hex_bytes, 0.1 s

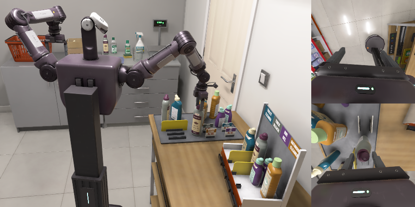R 304 743 1432, 0 100 0, 22 0 -98, 55. L -629 482 1633, 0 100 0, 99 0 -11, 110. Base. Camera 959, 2 45 89, 100 -3 0

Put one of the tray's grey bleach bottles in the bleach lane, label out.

800800800800800800B34800800800800800800000800800800
